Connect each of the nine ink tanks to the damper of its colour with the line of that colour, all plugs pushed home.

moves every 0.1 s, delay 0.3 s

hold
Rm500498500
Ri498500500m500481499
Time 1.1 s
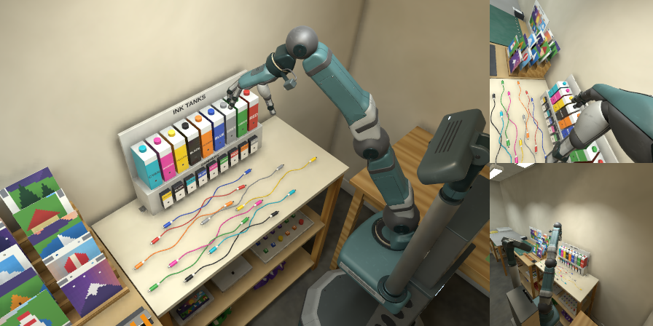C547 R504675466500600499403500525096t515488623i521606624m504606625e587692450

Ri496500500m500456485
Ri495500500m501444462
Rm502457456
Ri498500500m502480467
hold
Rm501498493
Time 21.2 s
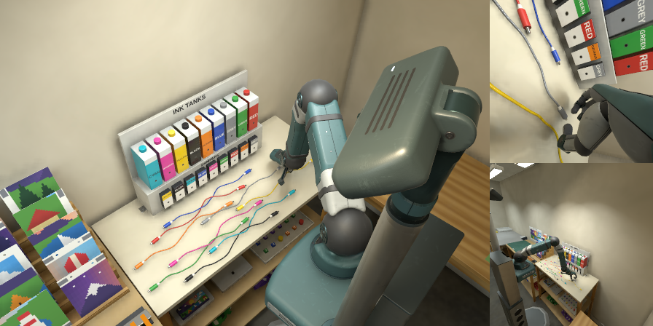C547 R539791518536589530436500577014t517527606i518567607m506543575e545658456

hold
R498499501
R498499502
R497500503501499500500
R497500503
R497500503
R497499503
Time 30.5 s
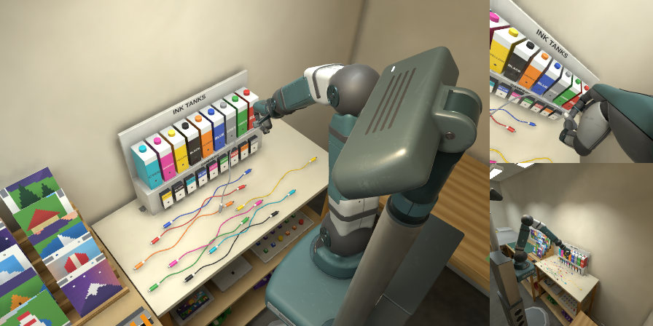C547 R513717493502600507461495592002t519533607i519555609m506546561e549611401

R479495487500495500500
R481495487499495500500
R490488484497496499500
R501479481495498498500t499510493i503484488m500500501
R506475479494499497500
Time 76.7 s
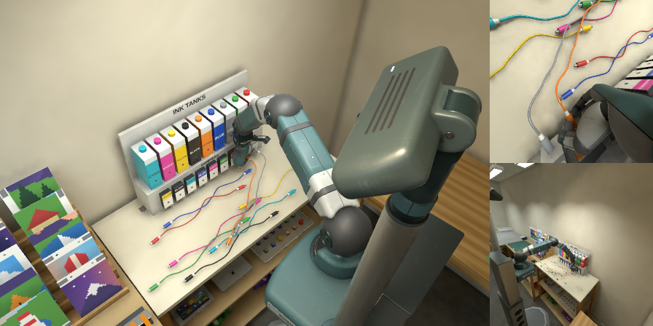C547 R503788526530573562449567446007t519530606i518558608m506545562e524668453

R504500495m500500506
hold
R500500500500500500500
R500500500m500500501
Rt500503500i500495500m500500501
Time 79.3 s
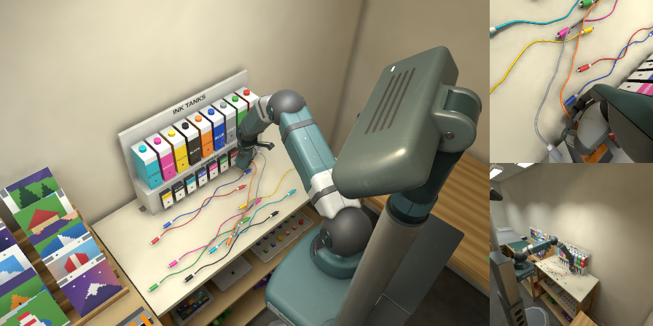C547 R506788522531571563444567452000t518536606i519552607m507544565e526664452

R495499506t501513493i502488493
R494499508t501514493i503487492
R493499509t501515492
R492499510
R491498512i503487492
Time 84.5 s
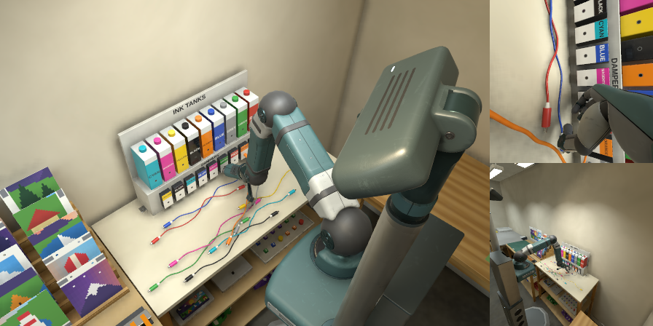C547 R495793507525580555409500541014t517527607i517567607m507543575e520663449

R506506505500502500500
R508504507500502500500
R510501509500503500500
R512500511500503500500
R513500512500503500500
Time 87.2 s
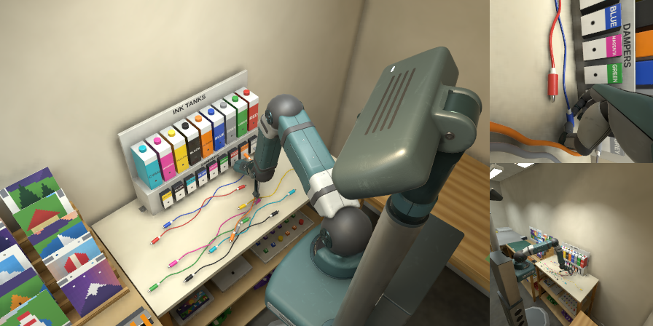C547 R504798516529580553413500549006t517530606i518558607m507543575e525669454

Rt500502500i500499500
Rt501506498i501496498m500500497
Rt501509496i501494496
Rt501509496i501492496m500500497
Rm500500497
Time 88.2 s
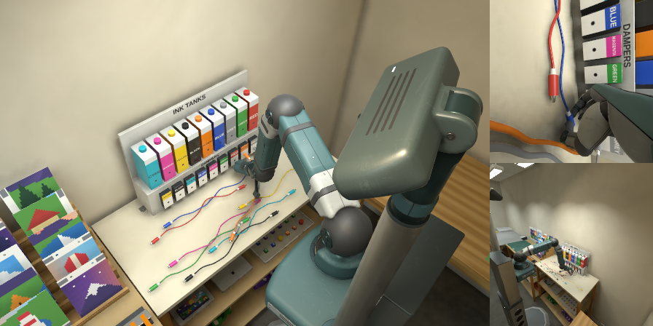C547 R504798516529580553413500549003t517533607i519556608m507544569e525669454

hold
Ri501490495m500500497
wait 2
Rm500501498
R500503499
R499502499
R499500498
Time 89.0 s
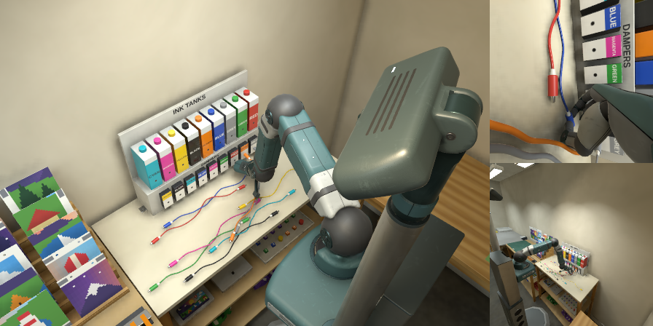C547 R504797516529580553413500549003t517533607i518556608m507544563e525669454

R499498497
R498495496t502508495i502490495
R498492496500499500500t501505497i501493497
R498490495t501504497i501494497
R497489495500499500500m500500501
R497488495
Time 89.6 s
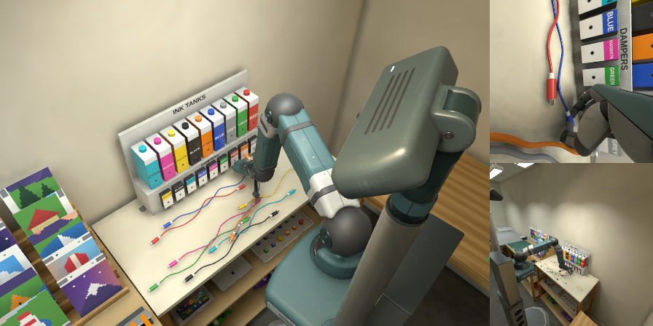C547 R504796515529580553412500548003t517533607i519556608m507545562e525667453

R497488496500499500500
R498488496
R500487497
R501487498
R501487498
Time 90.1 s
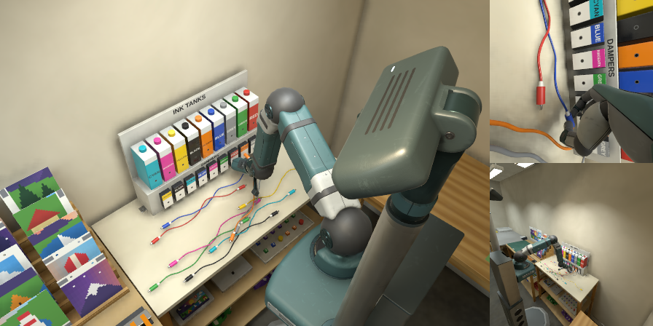C547 R502790512528580553411500546003t518533607i518556609m507545563e524661451

R500486498
R501488498
R501490499
R501492499
R501495499
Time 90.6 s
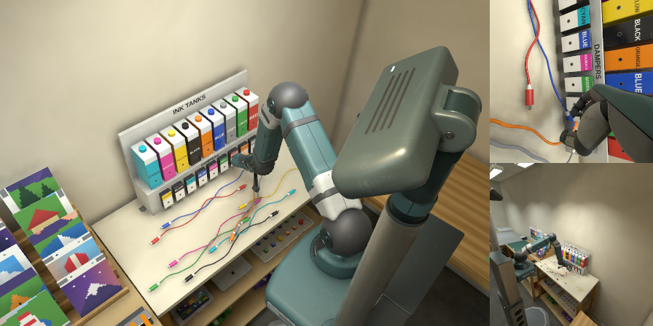C547 R502782511528580553411500546003t518533607i518556609m507545563e525655448

hold
hold
hold
hold
hold
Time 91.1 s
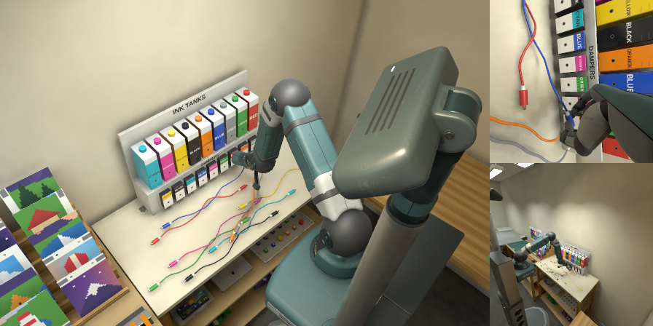C547 R503780510528580553411500546003t518533607i518556609m507545563e526651447

R505498502500501500500
R511496505500503500500
R517495508499504500500
R521495510499506501500
R526496513499507501500
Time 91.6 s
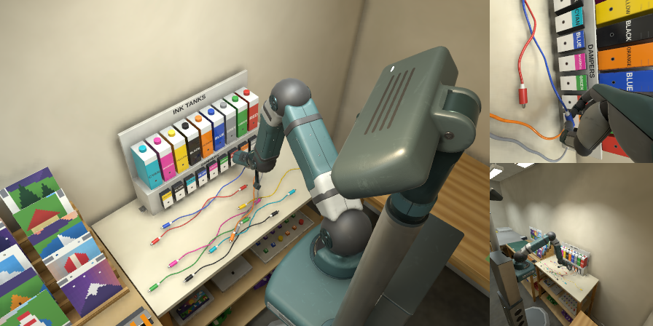C547 R504779511528580553412500547003t518533607i518556609m507545563e527651447

R530498515499508501500
R534500518498509501500
R536502520498509501500
R536504520498509501500
R536505520499509501500
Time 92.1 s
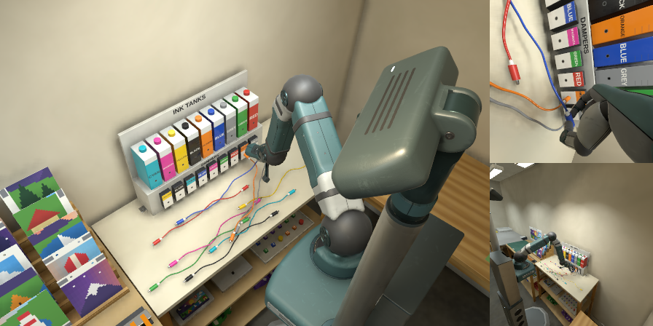C547 R518777517533582547419500558003t518533607i518556608m507545563e534650448

R534509520499509501500
R530514518499508501500t500505497i501493497
R527521517499507501500i501494497
R525526515499506501500
R520526513499505501500i501493497
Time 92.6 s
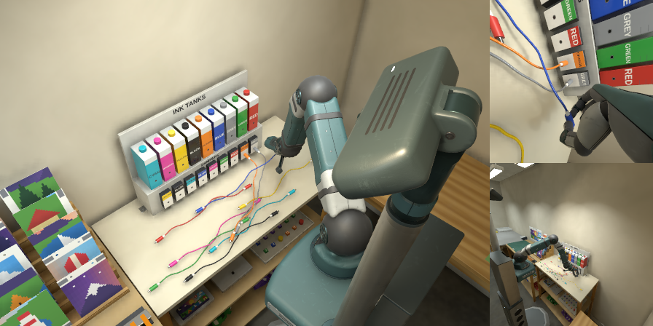C547 R536781528539584538430500571003t518533607i518556608m507545563e544654453

R513523510500503500500t501506496
R508517506500502500500t501505497
R505512503i501494497
R503507502
R501505501
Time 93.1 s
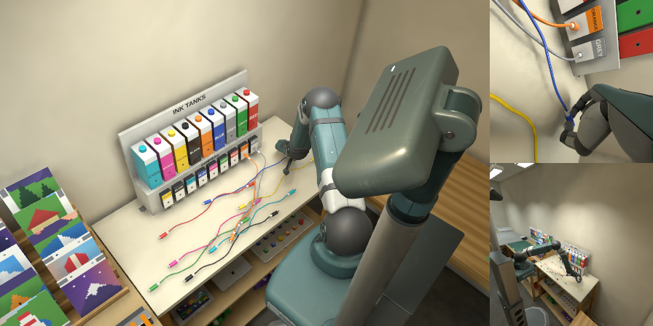C547 R547794534541585533436500577003t517533607i518556609m507545563e549666459

hold
hold
hold
hold
hold
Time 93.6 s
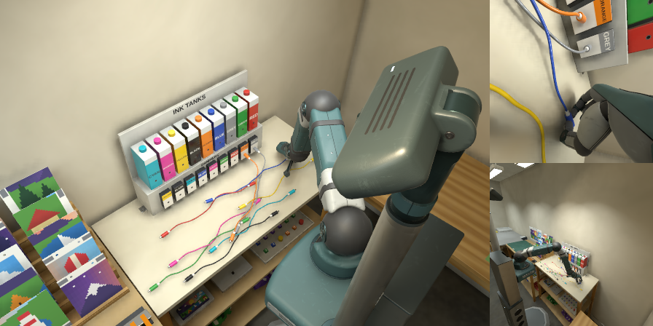C547 R548797535541585533437500578003t518533608i518556609m507545563e550670460

Rt500502499i500497499
Rt499500500i500499500
Rt500498500i500502500
Rt500495500i499504500
Rt500490500i499512499m500499503
R500498499500501501500i499511499m500499506
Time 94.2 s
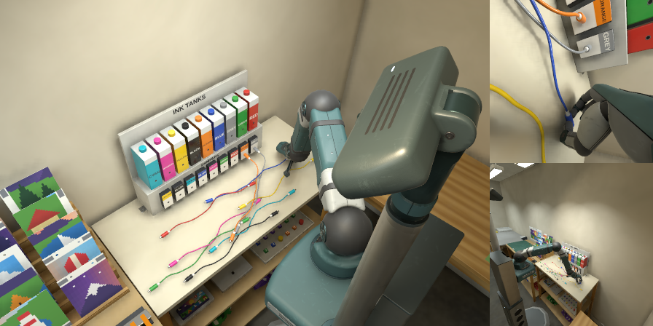C547 R548797535541585533437500577004t517532608i518556609m507545563e550670460

R497491497t500499499i499507499m500498507
R494483495500500501500m500500506
R487476490499500503500m499500505
R480473484499501505500
R473473478498501506500m500500502
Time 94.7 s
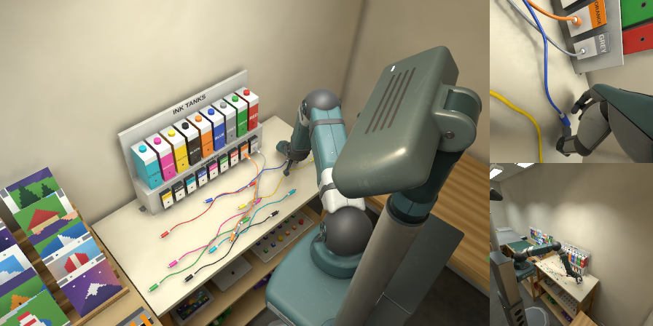C547 R548796535540586533437499578018t517523608i517568608m507543568e550669460

R468474474498500507500i500499500m500500501
R465477472497500507500
R463481471496500508500
R462484471496500508500
R461486470496500508500
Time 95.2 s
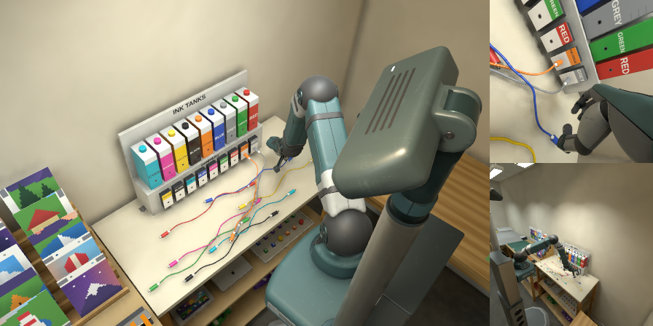C547 R533780523531590531438495578014t517527607i517567608m506543574e544654453

R460488469496500508500
R460491469496500508500
R459493469495499508500
R459494468495499508500
R459496468495499507500
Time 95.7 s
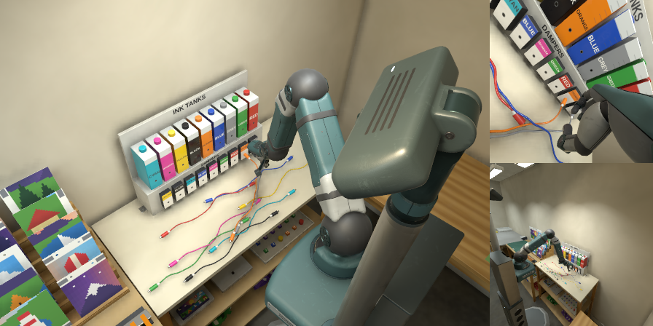C547 R514773509519595525439491579014t517527607i517567608m506543574e535643444

R459497468495498507500
R459499468494498507500
R458500468494499507500
R458502468494499507500
R459504467494498506500
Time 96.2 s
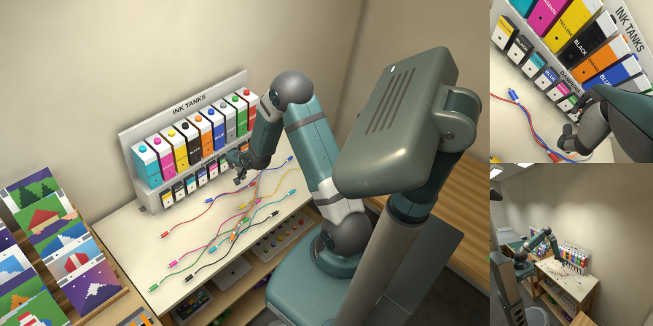C547 R490770490503599516439490578014t517527607i517567608m506543574e525638436

R459506467494498505500
R459507468493499506500
R460509468493499505500
R460511468493499505500
R460514468493499505500
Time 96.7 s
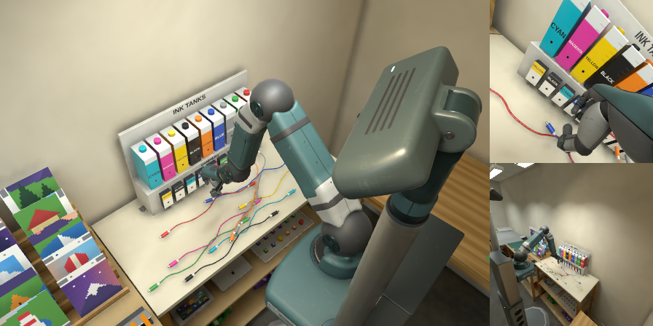C547 R468772472492600504438492578014t517527607i517567608m506543574e514639429

R461516469494499504500
R463520471494499504500
R466522473494500503500
R472523477495500503500
R479522483496500502500
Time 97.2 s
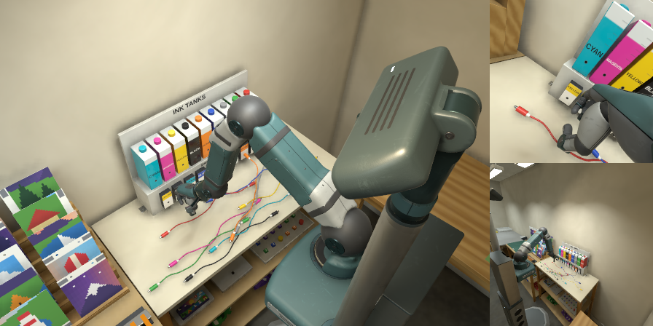C547 R446780456484598491437496577014t517527607i517567608m506543574e501646423

R488517490
R494512495499500501500
R498507498
hold
hold
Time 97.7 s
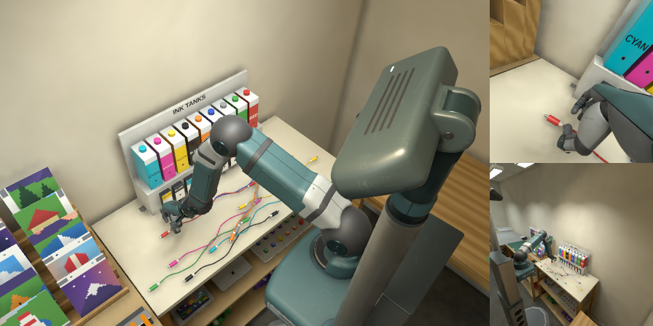C547 R435791446480597484437500577014t517527607i517567608m506543574e491657419

hold
R497507496500499500500
R493513493500498500500
R493515493500498500500
R495513495
R496509497500499500500
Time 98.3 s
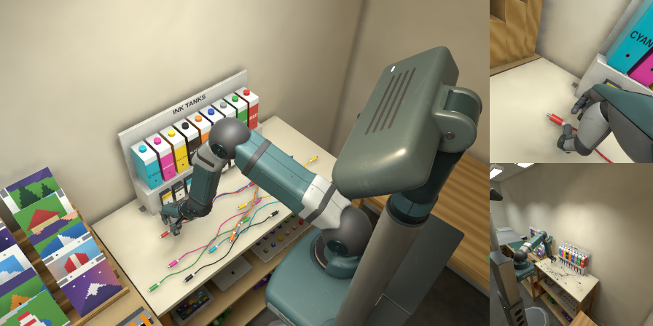C547 R434793445480597483436500577014t517527607i517567608m506543574e489660419

R497506498
hold
hold
hold
Rt501504500i501495500
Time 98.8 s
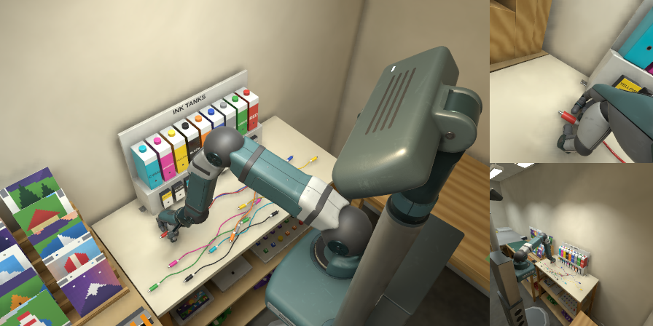C547 R431799443480597483434500575014t517527606i517567608m506543574e486665419

R500503500
Ri501495500
Rt500503500i500495500
Ri500495500
Rt499498501i500495500
Ri501495501
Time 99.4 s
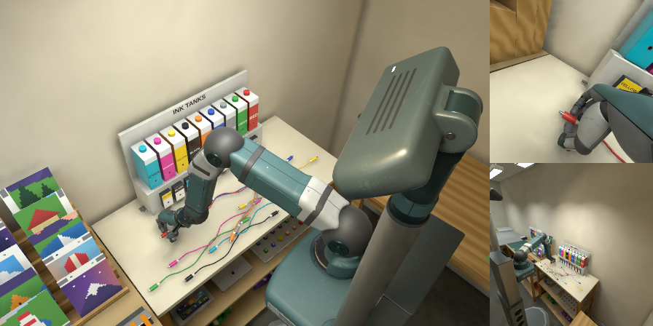C547 R431799443480597483434500575009t518530606i518562608m506543574e486666419

Ri501496501
Ri501495501
Rt500501500i500499499
Rt500505499i500497498m500500499
Rt501508497i501495496m500500497
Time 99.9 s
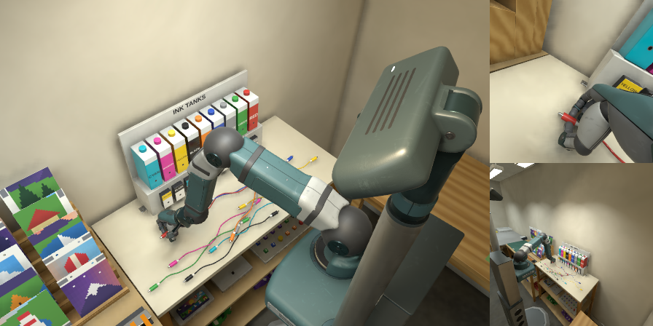C547 R430799443480597483434500575005t518530606i519556608m506543574e486666419

Rt501508497i501493496
Rt500507497i501491496m500500497
Rm500500497
Rm500500497
Rm500500497
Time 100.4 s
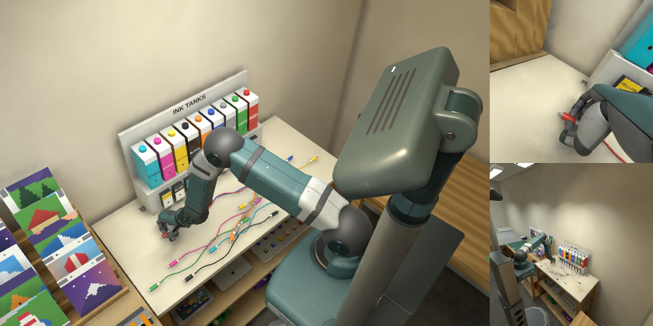C547 R431799443480597483434500575001t518533605i519555607m506543571e486666419

hold
Rm500500497
hold
Rm500500497
hold
R500501500
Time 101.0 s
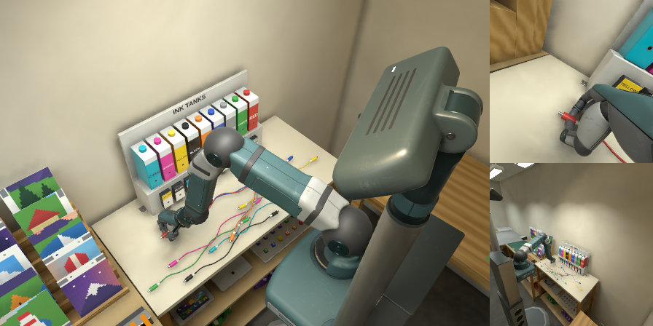C547 R431799443480597483434500575000t518534606i519555608m506543567e486666419

R500499500m500501499
R500495500
R501491500t500504497i502492495
R501491500t500502499i501494497m500501499
Rt500501499
hold
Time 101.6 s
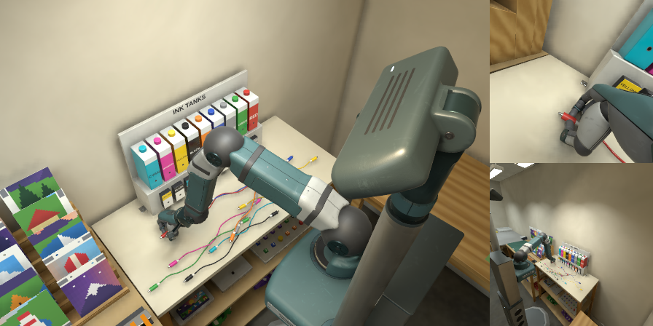C547 R430798443480597483434500575001t518534606i518556609m506544563e487665418

Rm500500501
hold
R501496498
R503489495500499500500
R506481490
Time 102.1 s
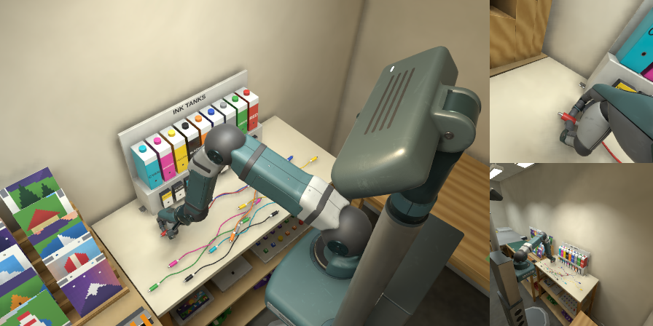C547 R431796443480597483434500575002t518533607i518556609m506545563e487663418

R509474486500499500500
R510470483499498500500
R510467479499498500500
R508466475499497499500t500503498i502493496
R505467471499496499500t500504497i502492495
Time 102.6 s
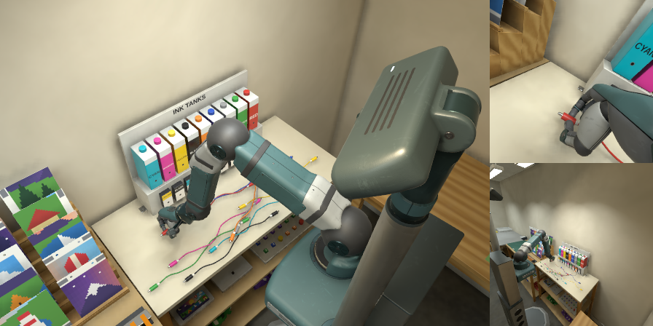C547 R433788439480597483433500575002t518533606i518556609m506545563e490655415

R499474470499495499500i502491495m500500499
R491484471499495499500t500505497
R483499475499495500500t500504497
R476516478499495500500t500501499i500494497
R474529481499496499500
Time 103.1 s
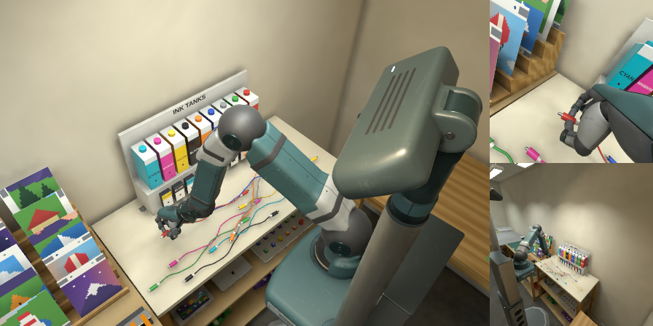C547 R437771425482596480429501570002t518534606i520556608m506545563e497638406

R475534484499496499500
R479535488499497500500t500503498i501493496
R482534491t500504497i501492495
R485531495499499501500t500505497
R489526497500499500500t500505497i502491495
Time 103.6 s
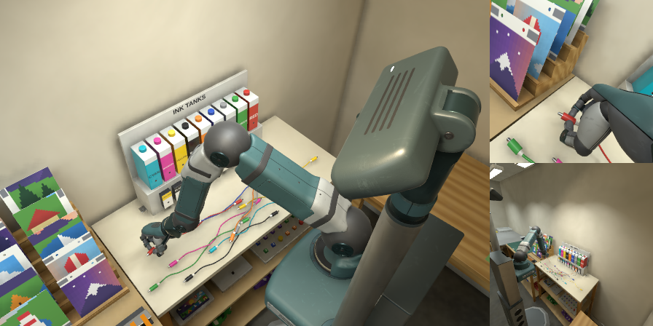C547 R425780414486596477423504563002t518533607i519556609m506545562e488647401

R493519499t500506496i502490494
R496513501t500505497i502491495
R498507501t500502498i501494496
Rt500501499i501495497
R500500500m500500501
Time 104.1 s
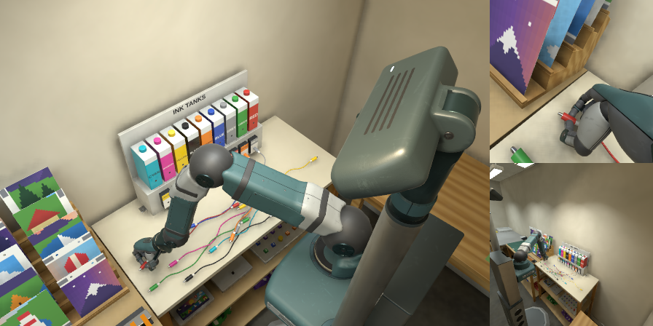C547 R418796411486596475421505561002t518534606i519555608m506545562e480663401

Ri501494497
hold
R499498503501500500500t500503498i502493496
R497493508502499500500
R496486514504498500500
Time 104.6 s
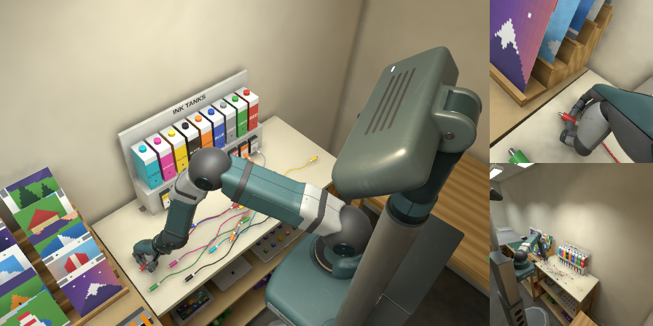C547 R417798412486596475421504561002t518533607i519556608m506545563e479665401

R496481519505497500500m500500499
R497475524505498499500
R500468528504500499500
R504463529502503499500
R508462529501505500500
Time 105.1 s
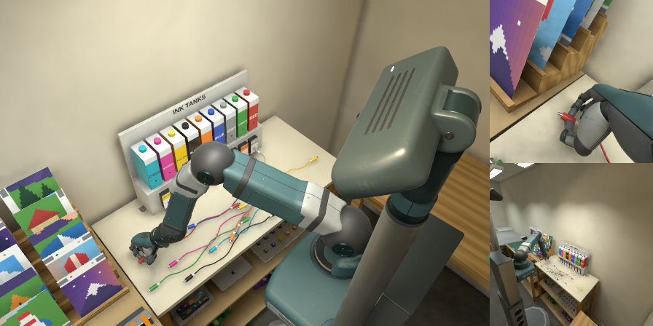C547 R415792417487597480419501559002t518533606i520556608m506545563e481661403

R511463528500505500500
R514463527500506500500
R516463527500506500500
R518463526500506500500t500504497i500492495
R519463524500506499500i500493496
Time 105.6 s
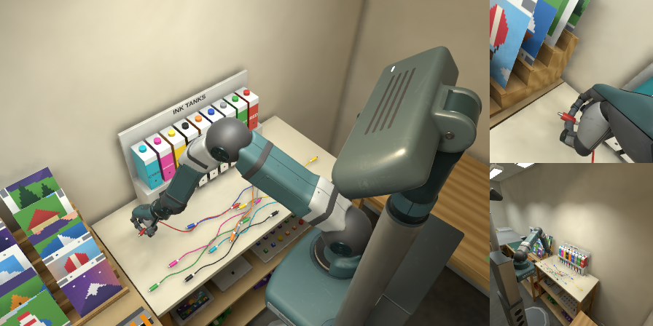C547 R418773433486598484423500563002t518534607i520556608m506545562e491647407

R521463523500505499500t500505497i501491495
R522462522500505500500t500506496i502490494
R523462520500506500500t500507496i502489494
R524463519500506500500t501508495i502488493
R524464520500506499500t501510494i503487492
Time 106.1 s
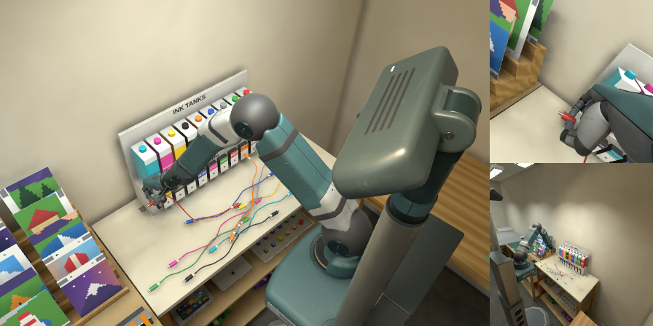C547 R428753446485598486430500572002t518534606i519556608m506545562e505632408

R522468518500505499500
R519473515500504499500
R516479511500503499500t501508495i503488493
R511485508500503500500t500504497i502492495
R507491506t500503498i502493496
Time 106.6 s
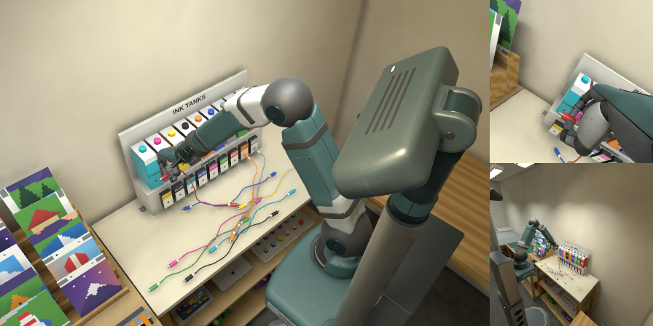C547 R440733456483598487438499579001t518534606i519555608m506545562e520620405

hold
hold
hold
hold
hold
